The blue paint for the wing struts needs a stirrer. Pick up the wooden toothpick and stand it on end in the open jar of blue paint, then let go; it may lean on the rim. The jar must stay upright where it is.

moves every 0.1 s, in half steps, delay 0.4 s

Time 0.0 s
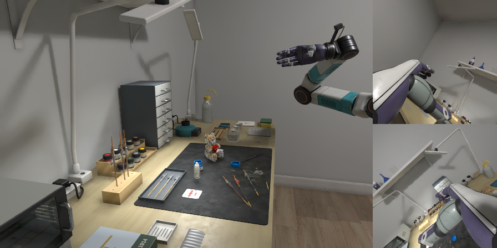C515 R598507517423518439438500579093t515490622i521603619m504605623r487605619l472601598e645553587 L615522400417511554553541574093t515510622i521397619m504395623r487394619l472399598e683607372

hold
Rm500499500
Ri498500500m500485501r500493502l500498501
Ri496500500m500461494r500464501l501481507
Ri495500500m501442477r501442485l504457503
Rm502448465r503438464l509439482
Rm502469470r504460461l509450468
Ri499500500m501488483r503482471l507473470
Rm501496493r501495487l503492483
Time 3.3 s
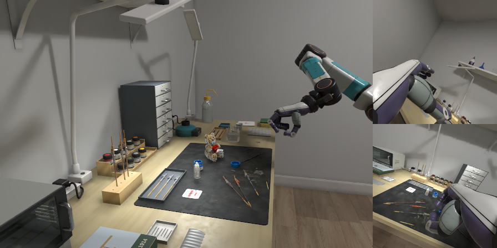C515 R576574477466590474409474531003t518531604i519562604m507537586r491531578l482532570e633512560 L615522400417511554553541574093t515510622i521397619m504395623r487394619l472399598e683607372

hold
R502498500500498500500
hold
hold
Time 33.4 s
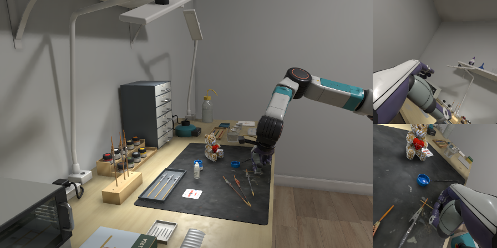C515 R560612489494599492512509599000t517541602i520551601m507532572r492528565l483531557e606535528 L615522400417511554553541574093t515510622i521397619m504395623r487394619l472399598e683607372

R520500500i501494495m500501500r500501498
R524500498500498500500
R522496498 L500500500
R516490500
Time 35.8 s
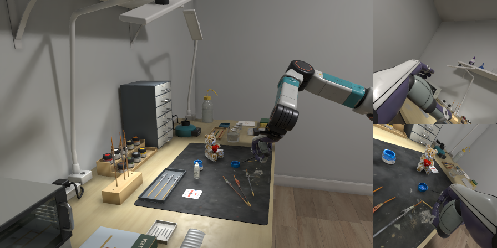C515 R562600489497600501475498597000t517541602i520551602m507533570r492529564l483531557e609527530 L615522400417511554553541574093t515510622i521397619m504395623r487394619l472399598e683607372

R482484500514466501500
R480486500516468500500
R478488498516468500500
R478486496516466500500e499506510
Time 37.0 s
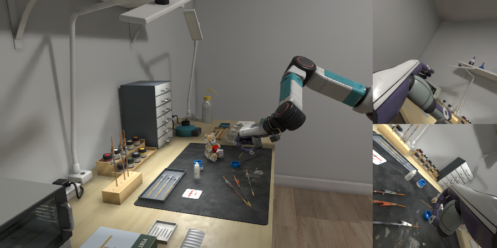C515 R548591489485594532416471546000t517541602i520551602m507533570r492529564l483531557e611524532 L615523400417511554553541574093t515510622i521397619m504395623r487394619l472399598e683607372

R476492502518468502500
R476492504518468502500
R476492502518468502500
R476494502518468502500
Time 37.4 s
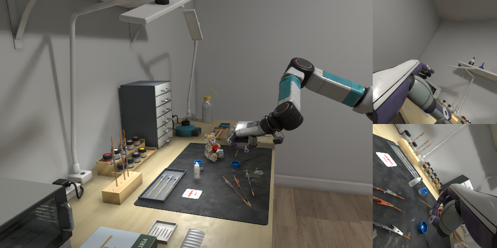C515 R543589490477589540408467520000t517541602i520551602m507533570r492529564l483531557e612525536 L615522400417511554553541574093t515510622i521397619m504395623r487394619l472399598e683607372

R476496502518468502500
R476494504518470504500
R476494504520470504500
R474498504520468502500 L500500500
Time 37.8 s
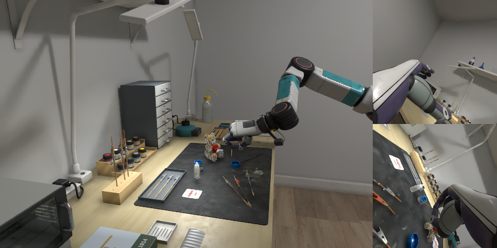C515 R536587490465582545407465492000t517541602i520551602m507533570r492529564l483531557e613524539 L615522400417511554553541574093t515510622i521397619m504395623r487394619l472399598e683607372

R474496504518468502500 L500498502
R476496504518470502500
R475500506518470504500
R476498504518468504500
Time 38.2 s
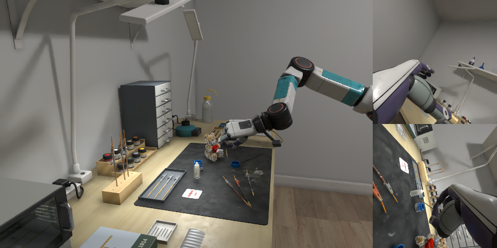C515 R530586491453575547412467465000t517541602i520551602m507533570r492529564l483531557e614525542 L615523400417511554553541574093t515510622i521397619m504395623r487394619l472399598e683607372

R476500502520468502500
R476500502520470502500
R476502504520470504500 L502500498
R475502506518470504500
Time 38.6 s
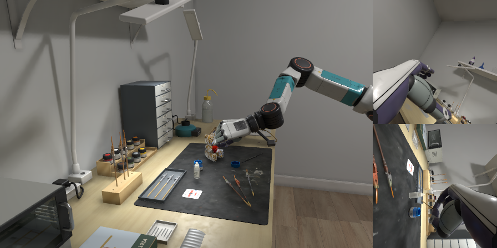C515 R524585491441567544424472441000t517541602i520551602m507533570r492529564l483531557e616525546 L615522400417511554553541574093t515510622i521397619m504395623r487394619l472399598e683607372

R475502506518468504500
R476502504520468504500
R476504504520470504500
R476504504520470504500
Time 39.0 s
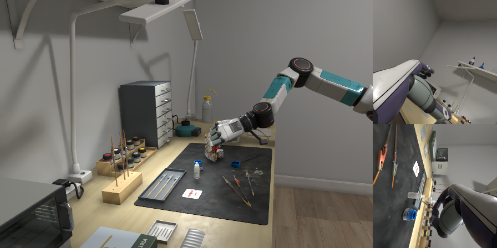C515 R518585492430559539441482421000t517541602i520551602m507533570r492529564l483531557e616526548 L615522400417511554553541574093t515510622i521397619m504395623r487394619l472399598e683607372

R477504506520470504500
R477504506520470504500
R478506504520470504500
R478508504520470504500
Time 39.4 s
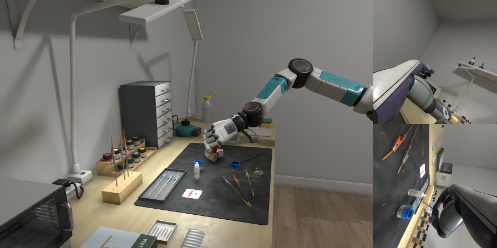C515 R512586492420552529462493408000t517541602i520551602m507533570r492529564l483531557e616527548 L615522400417511554553541574093t515510622i521397619m504395623r487394619l472399598e683607372

R478506504518470504500
R482506504518472504500
R485506505516476503500
R488504503510482503500
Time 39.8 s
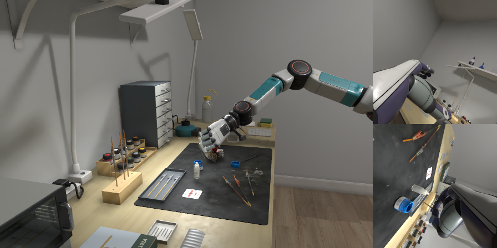C515 R506587493412546516487510401000t517541602i520551602m507533570r492529564l483531557e614529546 L615523400417511554553541574093t515510622i521397619m504395623r487394619l472399598e683607372

R494502501506490501500
R500498502502498500500
L502498500
R500500500
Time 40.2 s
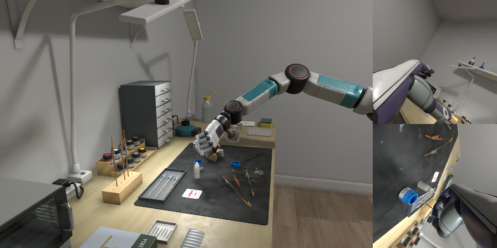C515 R502589493409542504505521402000t517541602i520551602m507533570r492529564l483531557e612532544 L615523400417511554553541574093t515510622i521397619m504395623r487394619l472399598e683607372

R500500498
L502498500
hold
R502502502
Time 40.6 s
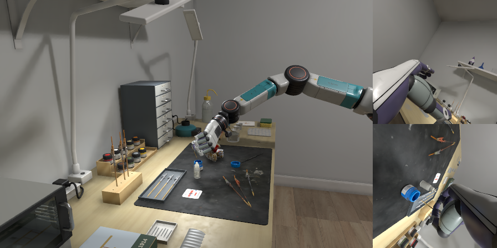C515 R501589494409542502509524403000t517541602i520551602m507533570r492529564l483531557e611533544 L615522400417511554553541574093t515510622i521397619m504395623r487394619l472399598e683607372

R502508504
R503514506
R506520505
R506526505
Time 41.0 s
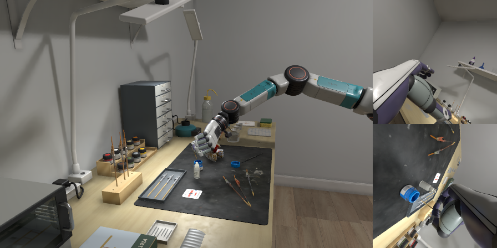C515 R501589493409542502509524403000t517541602i520551602m507533570r492529564l483531557e611534543 L615522400417511554553541574093t515510622i521397619m504395623r487394619l472399598e683607372

R506528505
R506522505t501507497i501493494
R504516502
R502508500
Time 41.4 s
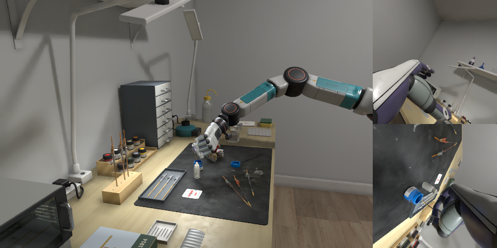C515 R501592494409542502509524403000t517541602i520551602m507533570r492529564l483531557e611535545 L615522400417511554553541574093t515510622i521397619m504395623r487394619l472399598e683607372

R502506502
R502504502
hold
R502498500
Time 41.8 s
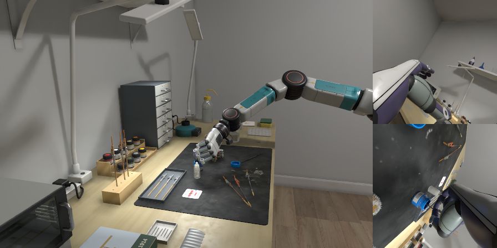C515 R502598494409542502509524403000t518542603i521551602m507533570r492529564l483531557e611539546 L615522400417511554553541574093t515510622i521397619m504395623r487394619l472399598e683607372

L502498500
R500498500
R500500500
Rt501505498i501494496
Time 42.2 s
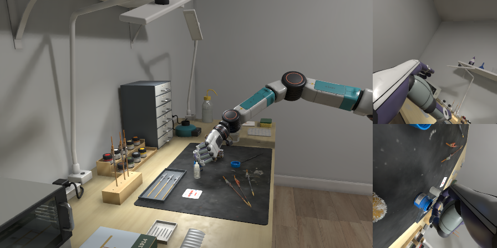C515 R502599495409542502509524403000t518542603i521552602m507533570r492529564l483531557e611540547 L615523400417511554553541574093t515510622i521397619m504395623r487394619l472399598e683607372

Rt500502499i500498498r500500499
R500498502t500499500i500501500r500499500
Rr499500500
R502498498t500498500r500501500 L504498500
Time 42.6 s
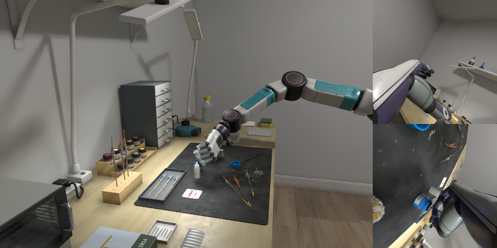C515 R503598494409542502509524403000t518542603i521552602m507533570r492529564l483531557e611540547 L615523400417511554553541574093t515510622i521397619m504395623r487394619l472399598e683607372

Rt500497501i500503501m500500504r500500502l500500502
Rt500493501i499508502m500501510r500501505l500500506
R500500500t500490502i498511502m500502511r499501506l500501509
Rt500491501i498509502m499502510r499501505l500501507 L500500500
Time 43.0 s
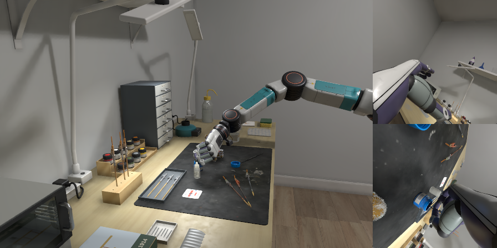C515 R502598495409542502509524403000t517541603i520552602m507533570r492528564l483531557e611540547 L615522400417511554553541574093t515510622i521397619m504395623r487394619l472399598e683607372

Rm499502507
Rt500499499r500501503l500501502
Rm500501503r500501503l500501502
Rt500501500m500501502r500501503l500501502
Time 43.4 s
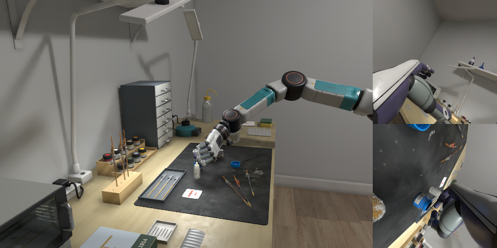C515 R502598495409542502509524403000t517535604i519559604m507534578r492529569l482530562e611539547 L615522400417511554553541574093t515510622i521397619m504395623r487394619l472399598e683607372

Rr499501503l500501502
Rr499500503l500501504
Rl500500504
hold
R502498500t500499500i500501500
R504494500 L502498500
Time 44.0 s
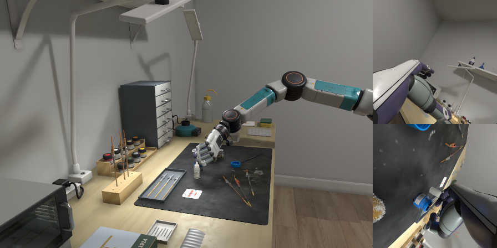C515 R502598495409542502509524403004t517531604i518564605m506536586r491531576l482532567e611540547 L615522400417511554553541574093t515510622i521397619m504395623r487394619l472399598e683607372

R506490501
R512484501
R520474500
R534454499
R545440496
